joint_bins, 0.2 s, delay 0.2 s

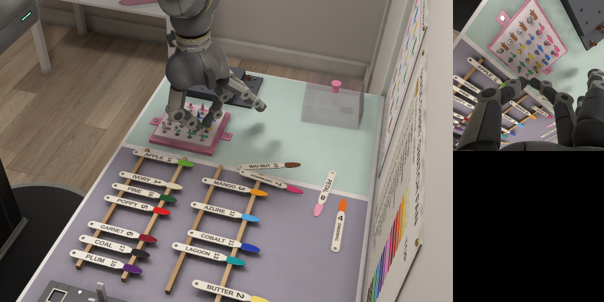R joints -14 32 -14 116 11 36 -68, 555 31 72, 6 5 -100, 72 69 8, 3, tips 0 -15 176, 30 116 164, 0 12 178, -30 117 164. Torso joints 759. Base. Camera 799 -741 739, -18 71 -68, 96 26 3

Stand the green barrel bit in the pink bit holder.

128 129 129 128 129 127 128 0 128 128 128 128 128 128 128 128 128 128 128 128 128 128 128 128
